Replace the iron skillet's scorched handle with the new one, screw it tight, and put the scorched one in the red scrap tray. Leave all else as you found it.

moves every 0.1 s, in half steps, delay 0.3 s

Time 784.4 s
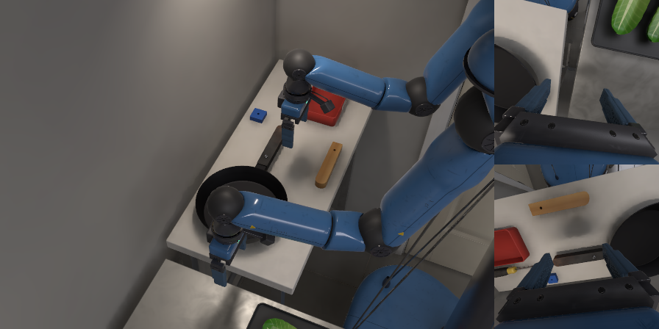C550 R530783517500600500459500409094e607747513 L489792422500600500459500409094e567749416

hold
L493500506500502500500
L481500516500504500500
L459498536500506500500
L439498556500510500500
L426500567500512500500
L424500568500512500500
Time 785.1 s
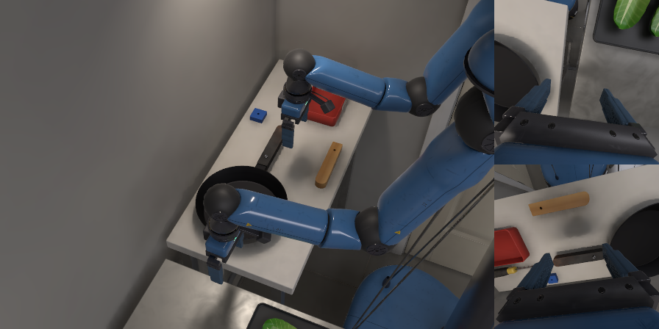C550 R530783517500600500459500409094e606747513 L485792426500600500457500410094e562747417

L436498557501512503500
L458496540501508503500
R503498499 L478498520
hold
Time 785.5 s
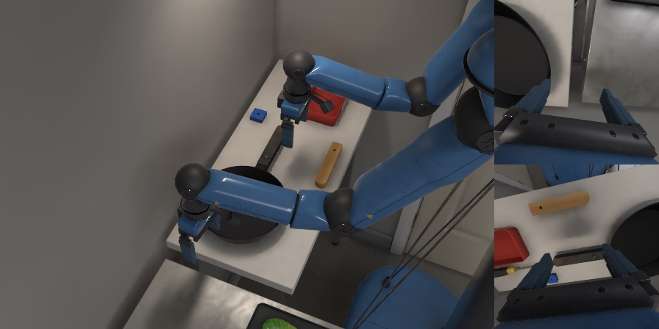C550 R530783517500600500459500409094e606747513 L469792440501600500449500414094e547738424

hold
hold
L500498500500502500500
B500500505
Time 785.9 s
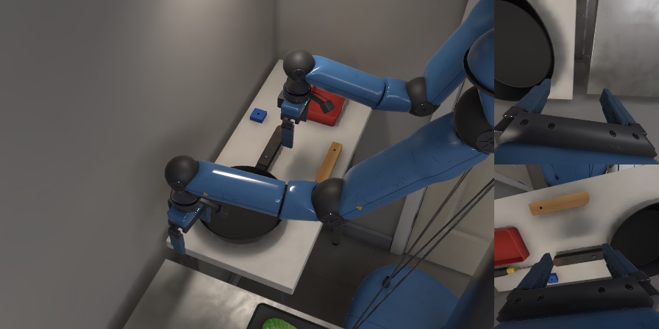C550 R530783517500600500459500409094e607747513 L466792443500600500448500415094e544736425

L500500500500500500500 B499500519
B499499537
B498498551
B498498559
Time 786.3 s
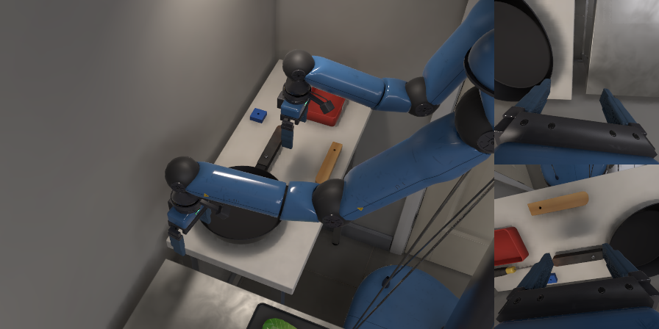C550 R529783515500600500462500408094e605747512 L467792439500600500449500414094e545736423

B498499561
B498499556
B498499544
B499499528
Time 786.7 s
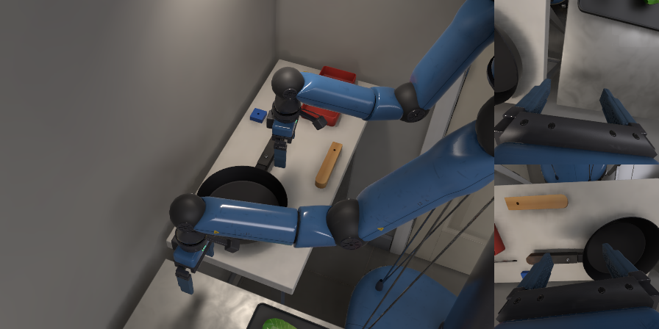C550 R521783495500600500478500402094e597747506 L473792410500600500465500406094e553736408

hold
hold
hold
hold
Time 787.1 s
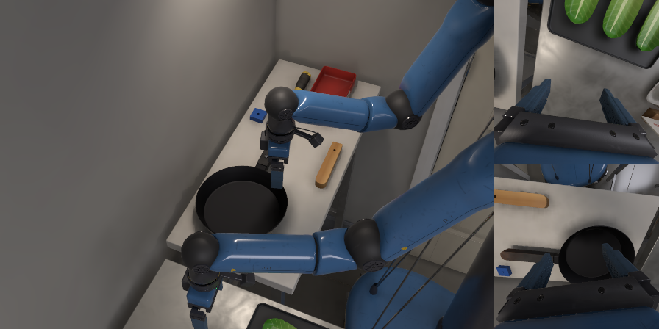C550 R519782484500600500487500401094e593747502 L478792395500600500473500404094e558736400

hold
hold
hold
hold
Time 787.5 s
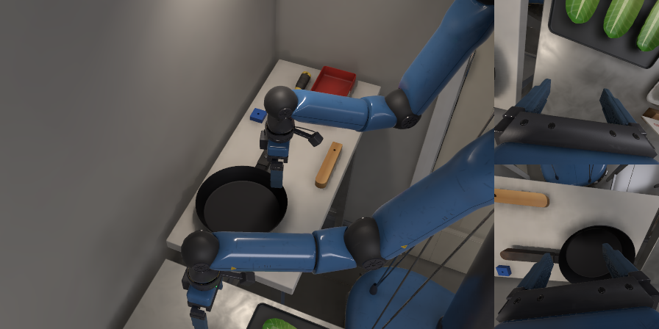C550 R519783485500600500487500401094e593747503 L478792396500600500473500404094e558736400

L499498502
hold
R500500504500498500460 L500500500
R503502516499494502460
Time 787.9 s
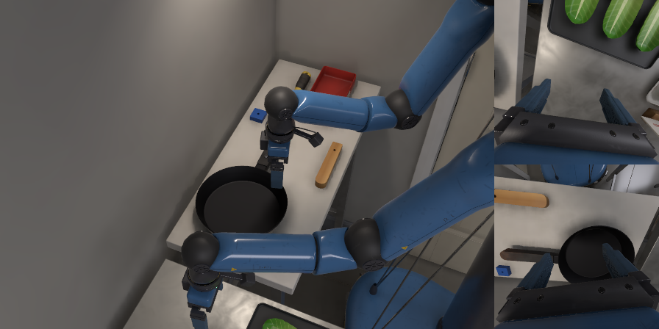C550 R519783485500600500487500401094e593747503 L478792396500600500473500404094e558736400

R505504532499488502460
R510508559499478502500
R514510582500468500460
R515512597501464498468
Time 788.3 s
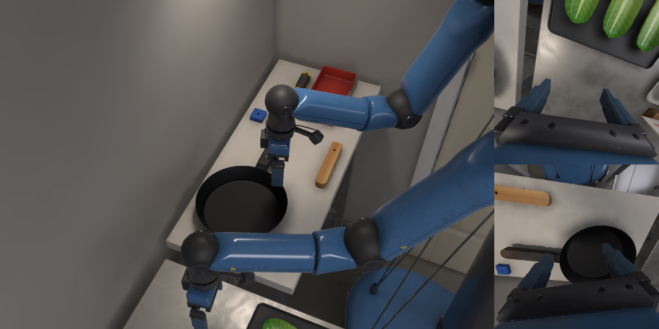C550 R519783488499600500492500400089e594748504 L478792395500600500473500404094e558736400

R517514604503462499500
R516514606503460499500
R517514604502458501500
R517514604502458501500
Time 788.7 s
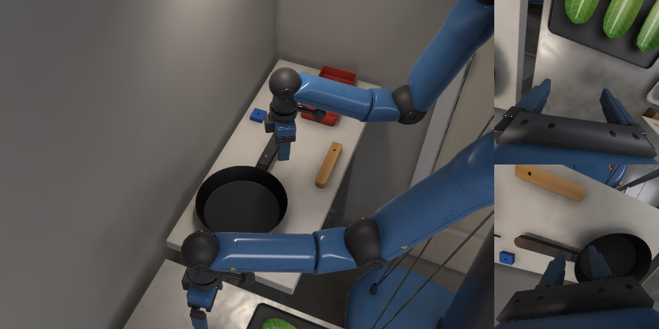C550 R522786509500600499518499402042e599750510 L478792396500600500473500404094e558736400

R519514605503460499500
R516514606501460498500
R516514606500460500500
R516514606502460501500
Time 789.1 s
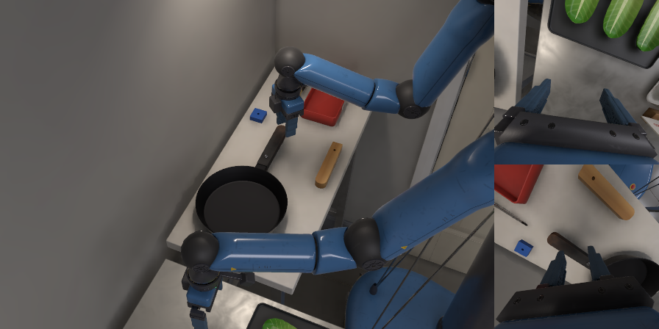C550 R526789532500600500548500412042e602751516 L478792395500600500473500404094e558736400

R516514606502460501500
R516514606502460501500
R516512602502460501500
R514512595502462501500
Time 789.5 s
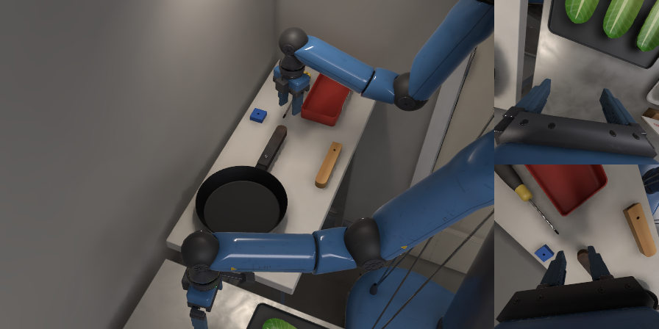C550 R530792555500600499572499431042e601750523 L478792396500600500473500404094e558736400

R512510583502468501500
R508506558503478499500
R505504534503486499500
R501500515
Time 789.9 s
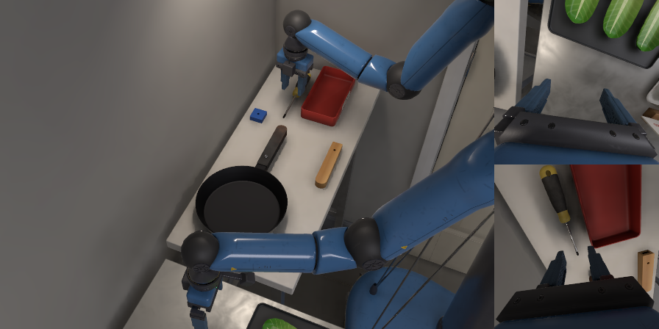C550 R533795576500600499588500453042e598747531 L478792396500600500473500404094e558736400

hold
hold
hold
hold
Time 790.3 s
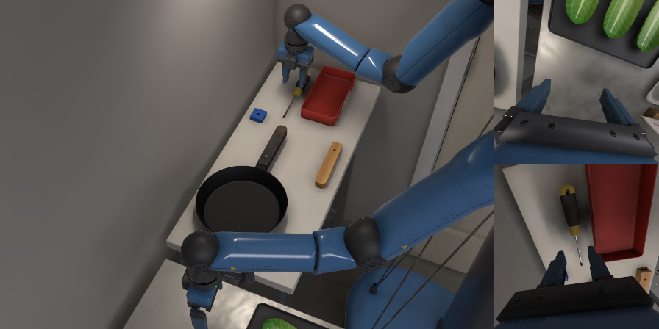C550 R534796581500600500591500459042e597746533 L478792396500600500473500404094e558736400

R502500501
hold
hold
R501508498500498500488
R501518498
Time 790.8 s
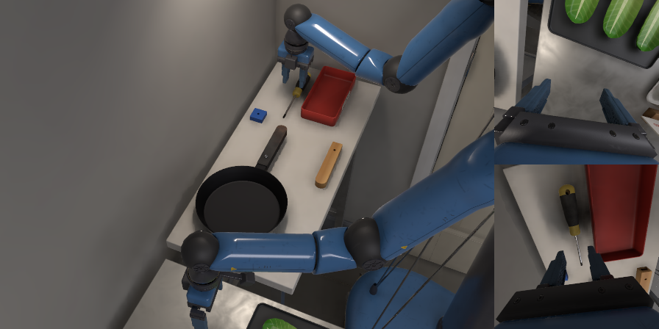C550 R534796581500600500591500459042e597746533 L478792396500600500473500404094e558736400

R501534498499496502500
R503546499499494502500
R503548499500494500500
R503546499500496500500
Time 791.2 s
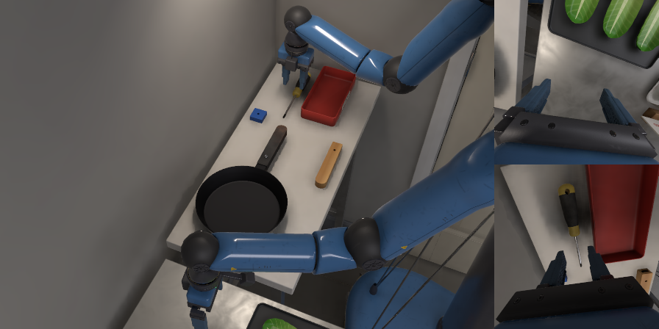C550 R534799580500600500592500460042e598747533 L478792396500600500473500404094e558736400

R500540500
R500534500
R500524500
R500516500
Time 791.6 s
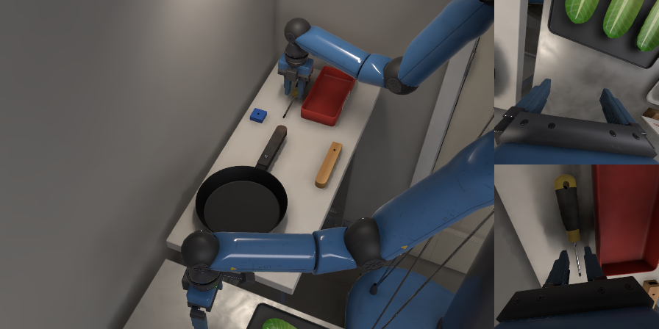C550 R534809580500600500593500463030e598747532 L478792396500600500473500404094e558736400

hold
hold
R500498500500500500470
R503500499
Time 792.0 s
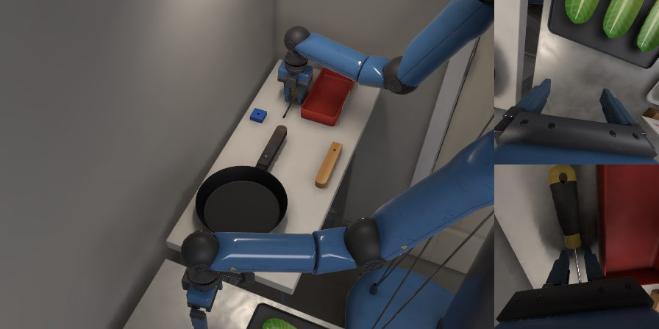C550 R534814580500600500593500463030e598747533 L478792396500600500473500404094e558736400

hold
hold
hold
hold
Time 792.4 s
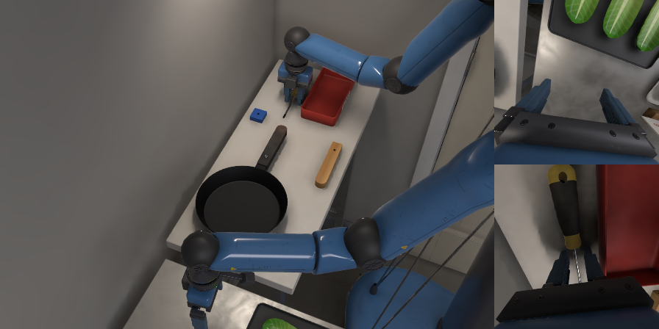C550 R534814580500600500593500463028e598747532 L478792396500600500473500404094e558736400

hold
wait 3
R500488500 L507494511502512501500
R500474500 L512486526505526504466
R500452500 L519476546508546507500
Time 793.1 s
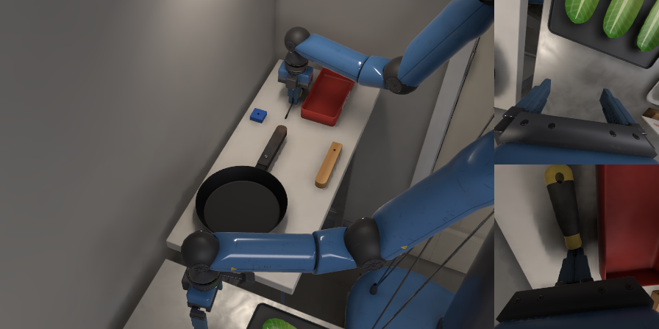C550 R534814580500600500593500463005e598747532 L478792396500600500473500404094e558736400

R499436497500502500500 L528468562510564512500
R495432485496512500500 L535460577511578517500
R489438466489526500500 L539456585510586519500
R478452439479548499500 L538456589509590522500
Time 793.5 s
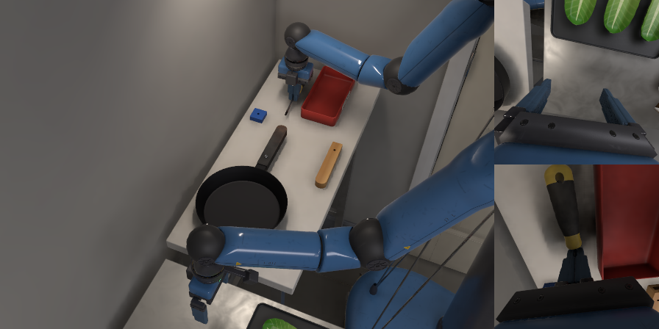C550 R534807580500600500593500463005e598747532 L481788403496600505449502414079e564740403

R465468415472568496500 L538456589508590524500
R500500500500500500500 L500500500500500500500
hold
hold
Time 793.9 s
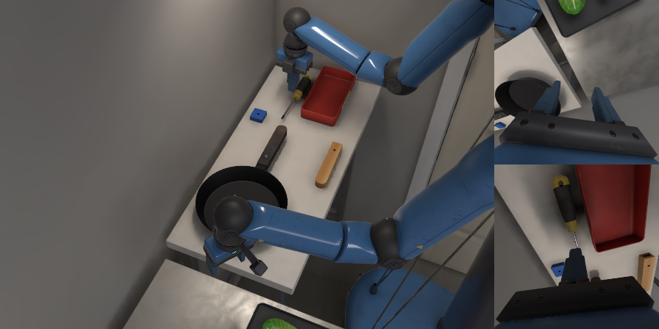C550 R531795570498599489579495439000e596747531 L489778422488598517407495464060e574745407

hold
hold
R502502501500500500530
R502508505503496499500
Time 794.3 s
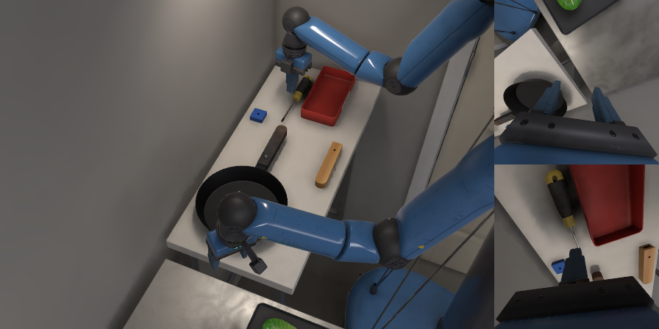C550 R531796572498600492583497445000e597747532 L488780419489598516410497456060e572745406

R505518508506492500500
R506532513509488499500 L498500499
R507542515511486498500
R506544513509488499500
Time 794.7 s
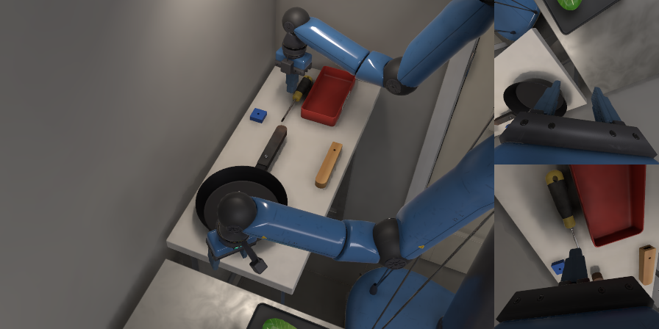C550 R532797573499600493584497446012e598747531 L488780419488598516410497456060e572744406

R504544506504494500500
R501540503502498501500
R500538500
R500530500
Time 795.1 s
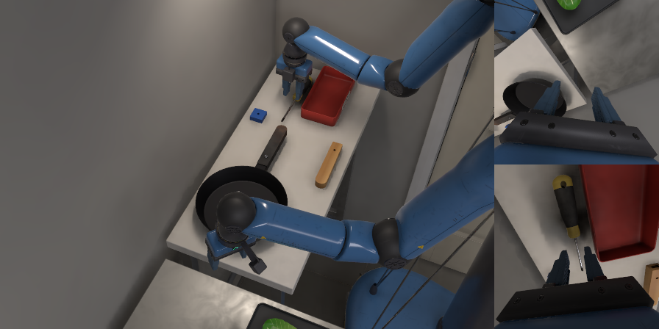C550 R533806576500600499589499454030e598747530 L488780419489598516410497456060e571744406

R500520500
R500508500
hold
R500498500500500500470
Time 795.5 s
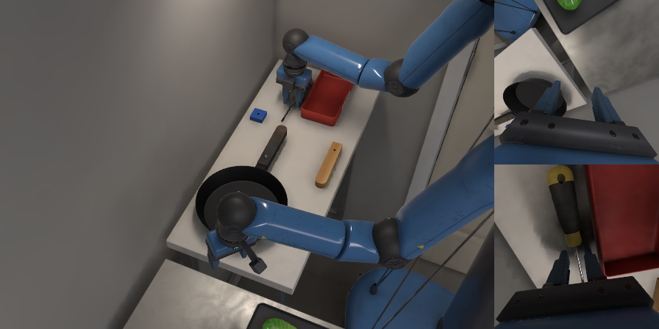C550 R533814576500600500589500454030e598747531 L488780419489598516410497456060e571744406

hold
hold
hold
hold
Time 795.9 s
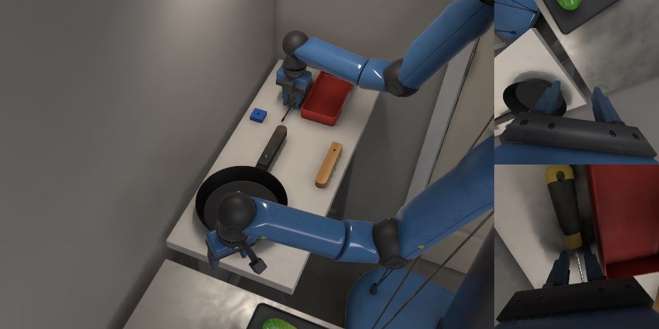C550 R533814576500600500589500454025e598747531 L488780419489598516410497456060e571744406

hold
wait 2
R502490501 L506494513500512504500
R503476499 L513484528501530509500
R501456498 L524472551503552516500
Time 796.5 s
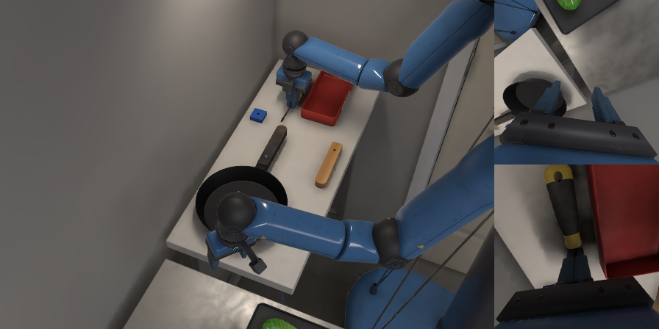C550 R533814576500600500589500454005e598747531 L488780419489598516410497456060e571744406

R499440497500502500500 L533462572504572525500
R496434488496510500500 L538456587503584531500
R491436471489522500500 L540452594501590537500
R482450446482542498500 L540450594498592540500
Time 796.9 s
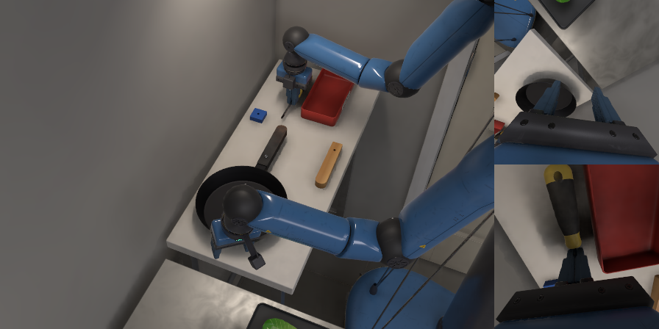C550 R533807576500600500589500454005e599748530 L492775428485597521402488484060e576747408

R469466422474562497500 L540450594497590544500
R462474407469576493500 L540450594495588547500
R459478397464582487500 L540450594493586548500
R459482393460582481500 L539452589492580550500
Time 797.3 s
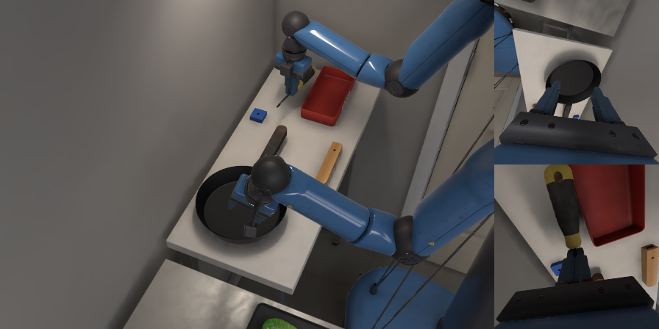C550 R530795567499599490575494434005e597747530 L501764448476591534421462548060e584749412

R459482393460582475500 L537458580493570548500
R459480393460580470500 L527468559493550536500
R459480393459578466500 L515480535496530522500
R459480393460576459500 L505490515498516510500
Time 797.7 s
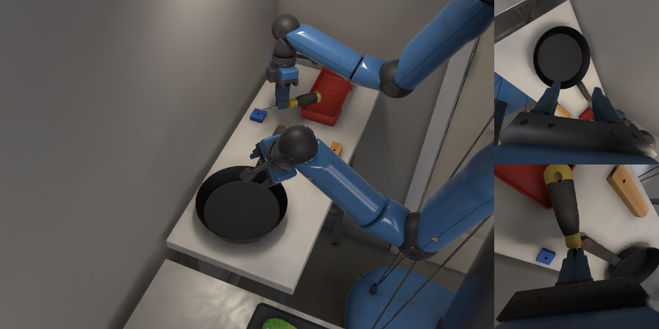C550 R521791545496594465522467408005e593746528 L509754468469583546482447583060e589750415

R457478392457574454500
R459478393457568450500 L500500500
R460478396458564446500
R461478404460558447500
